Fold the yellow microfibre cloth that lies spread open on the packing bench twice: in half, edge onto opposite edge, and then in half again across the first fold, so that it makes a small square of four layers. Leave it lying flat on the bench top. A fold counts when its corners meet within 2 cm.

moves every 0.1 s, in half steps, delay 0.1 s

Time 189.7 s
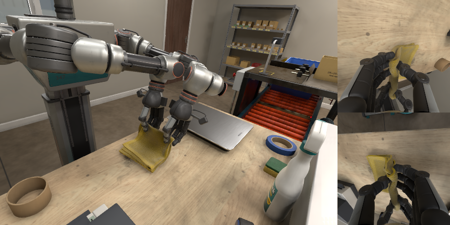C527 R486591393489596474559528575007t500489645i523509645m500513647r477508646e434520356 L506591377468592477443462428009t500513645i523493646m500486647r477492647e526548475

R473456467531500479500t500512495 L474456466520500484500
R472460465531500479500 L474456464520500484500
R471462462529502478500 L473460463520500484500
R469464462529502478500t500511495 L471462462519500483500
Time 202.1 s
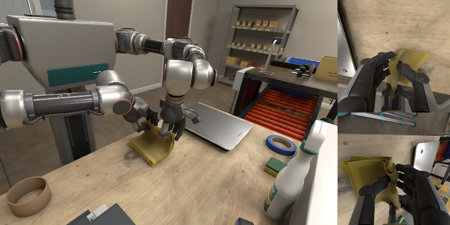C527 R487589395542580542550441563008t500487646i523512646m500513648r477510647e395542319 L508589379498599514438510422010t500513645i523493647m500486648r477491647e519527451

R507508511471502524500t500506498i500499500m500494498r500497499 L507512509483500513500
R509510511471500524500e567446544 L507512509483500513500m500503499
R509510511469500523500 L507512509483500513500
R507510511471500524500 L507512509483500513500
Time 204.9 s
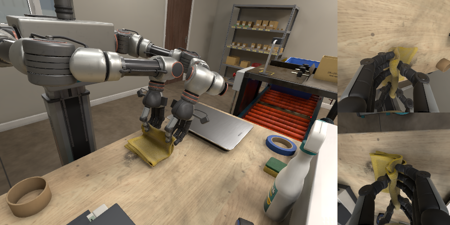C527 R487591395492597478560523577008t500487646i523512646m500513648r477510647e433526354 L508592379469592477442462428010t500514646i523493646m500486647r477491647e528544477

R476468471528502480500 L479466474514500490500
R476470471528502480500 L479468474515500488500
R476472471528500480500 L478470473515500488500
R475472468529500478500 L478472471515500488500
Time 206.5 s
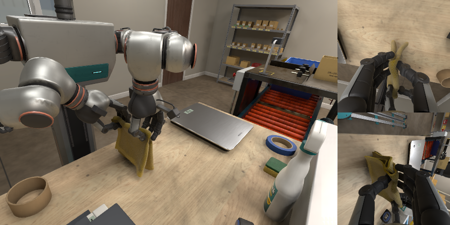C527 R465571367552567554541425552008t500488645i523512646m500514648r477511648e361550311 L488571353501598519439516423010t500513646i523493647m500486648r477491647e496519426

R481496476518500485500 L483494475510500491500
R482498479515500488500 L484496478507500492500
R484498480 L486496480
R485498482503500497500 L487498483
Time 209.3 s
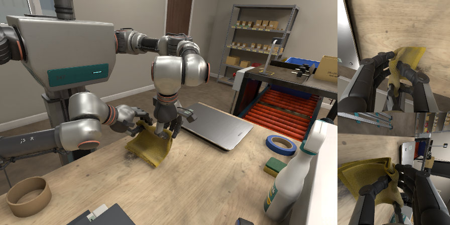C527 R483586390558553562533415542008t500489645i523512646m500514649r477511648e373572321 L506585376507597525440524424010t500513646i523493646m500486648r477491647e512523442

R516512522479500518500 L515514518489500509500
R510504514473500522500 L509508511488500511500
R509504511471500522500t500502499 L507508509485500512500
R509504511471500522500 L507508509485500512500
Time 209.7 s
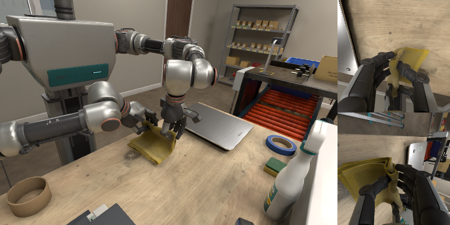C527 R487589395550569552543428555008t500488645i523512646m500514648r477511648e386565322 L509588380501598517438514422010t500514646i523493646m500486648r477491647e519527451

R509506511471500522500i500501500 L509510510485500512500
R509506511471500524500t500504499 L507510509485500512500
R509506511471500524500t500505498i500499500 L507510509485500512500
R509506511471500522500t500506498m500494498r500497499 L507510509485500512500
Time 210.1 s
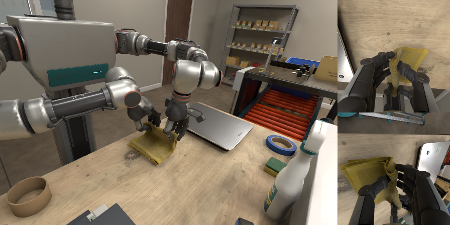C527 R489591397536586535553450568008t500487646i523512646m500513648r477510647e400553325 L510590382492599506438500422010t500514646i523493646m500486647r477491647e523530460

R507508511471500522500 L506510508485500512500
R507508511471500522500 L506510506485500512500
R509508511471500522500t500505498r500498499 L506512506485500512500
R509510511471500522500i500501500m500495499 L507512509485500512500
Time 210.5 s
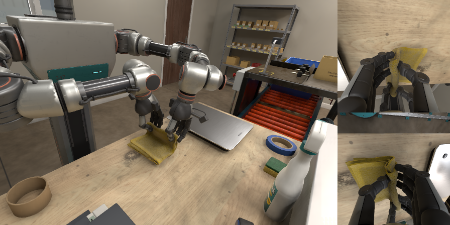C527 R490593399521597516560475576008t500487646i523511646m500512648r477509647e414544333 L512593383483598495438486423010t500514646i523493646m500486647r477491647e526535468

R507510511471500522500m500496499 L507512509485498512500
R507510511471500522500t500504499r500499500 L506512506486498510500
R507512511471500524500e551462566 L506514506486500510500
R507512509471500522500 L504512506485500512500
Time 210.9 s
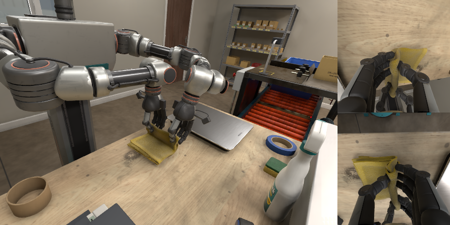C527 R492596400504600494562502579008t500486646i523512646m500512648r477509647e427537345 L513596385475596485441472424010t500514646i523493646m500486647r477491647e528540476

R507512509471500522500t500505498 L506512506485500512500
R507514511471500522500 L504514506485500512500
R507514509471500522500 L504514506485500512500
R506514508472500520500 L504514506485500512500
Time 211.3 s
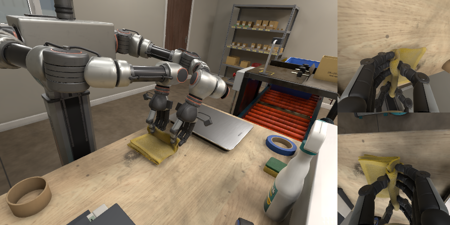C527 R493599402487595473559529575008t500486646i523512646m500512648r477509647e437532362 L514598386466591475443459428010t500514646i523493646m500486647r477491647e529545482

R504512508474500519500 L504512506486500510500
R504510508478500516500e519524568 L503510503489500509500
R501510504483498513500r500500499e504564544 L504508501491500507500
R498508499491500507500e496560518 L500506500
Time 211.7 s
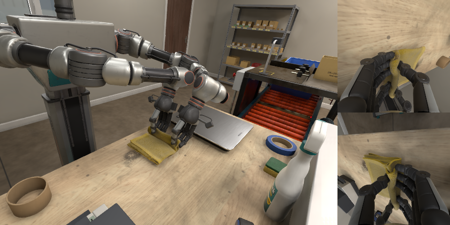C527 R494600403475586456554550568008t500486646i523512646m500512648r477509647e442534378 L514600387460585467447449433010t500514646i523493646m500486647r477492647e529550488

Re498528506
L501500498498498499500
Rt500506498r500499500
Ri500499500m500495499r500498500 L502500501500500500500
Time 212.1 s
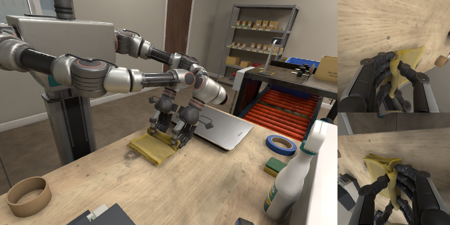C527 R493601403473585454553553567008t500486646i523512646m500512648r477509646e442542381 L514601387459584465448447433010t500514646i523493646m500486647r477491647e528552489

hold
hold
hold
R496490494506500496500t500505498m500496499r500499500e496490475 L496490494503500497500
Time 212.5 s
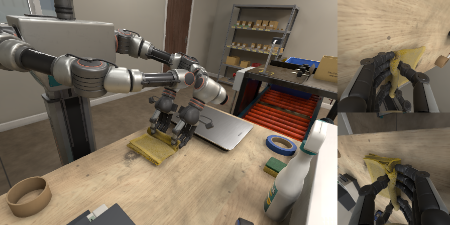C527 R493601403473585454553553567008t500486646i523511646m500512648r477509647e442542381 L514601387459584465447447433010t500514646i523493646m500486647r477491647e528552489

R491478489512500489500i500501500e489478445 L489480488506500494500
R484470478520500486500e481470421 L484470478511500491500
R478464471525500483500e466468402 L478464473514500490500
R476460466528500480500e456462394 L476458471515500488500
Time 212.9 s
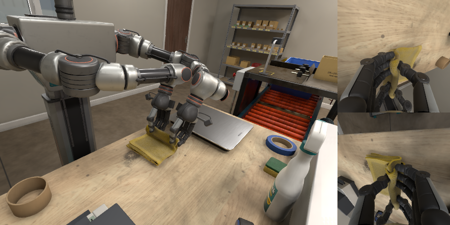C527 R491596400481591464557541572008t500486646i523512646m500512648r477509647e440538370 L512596384463588470445454430010t500514646i523493646m500486647r477491647e529548485

R473458467529500478500e446466393 L475458468517500487500
R471458467529502478500m500496498 L476460466517500487500
R470460464531502479500 L474462466517500487500
R471464460531500479500t500504499r500499499 L474462466517500487500
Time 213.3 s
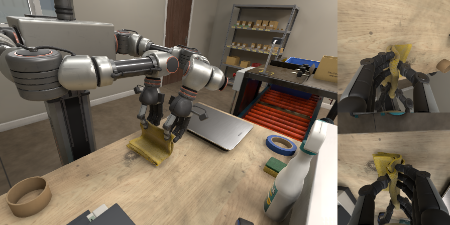C527 R485587393498599484562514578008t500487646i523512646m500513648r477509647e429532348 L507587377472594482441468426010t500514646i523493646m500486647r477491647e527539472

R469466460531500479500 L473464463515500486500e476454435
R469468462529500478500 L471466462515500486500e471454431
R469472462529500478500 L469468462517500489500e465460429
R468474459531500479500 L469472462517500489500
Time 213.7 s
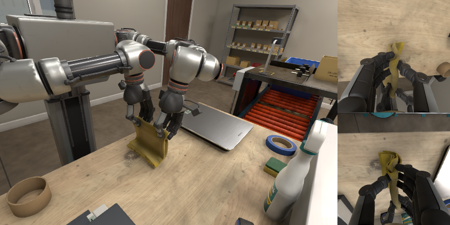C527 R479580385515599506561486578008t500488646i523512646m500513648r477510647e411534329 L501580369482598493439484423010t500514646i523493646m500486647r477491647e522529457

R467474455531500479500 L470474458515500486500
R466480457529500478500 L468478457517500487500
R464482456529500476500 L466478457517500487500
R464484456529500476500 L466482457515500486500
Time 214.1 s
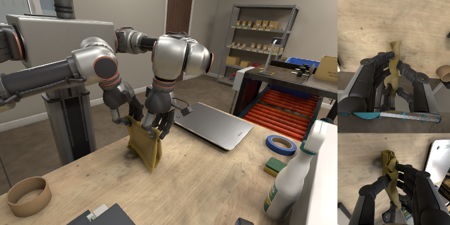C527 R472574376531591528556459572008t500488646i523512646m500514648r477510647e390541317 L494574360491599506438499421010t500514646i523493646m500486648r477491647e512522441

R464486456529500478500 L466484457515500486500
R468490459528500480500 L469486460515500488500
R471494462526500481500 L472490465513500487500
R475496468520500484500 L477494469510500489500
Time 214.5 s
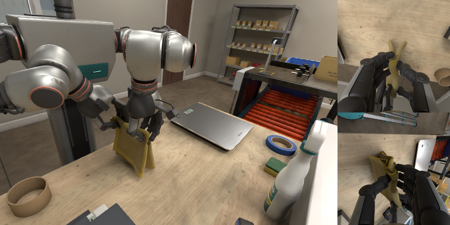C527 R465571367545577546548436560008t500488646i523512646m500514648r477511647e367550312 L487571352500598518439514422010t500513646i523493647m500486648r477491647e496518426

R479496474515500488500 L479494474507500492500
R483498477509500493500 L483496477504500495500
R486498480 L488498481
R491498489 L491498489
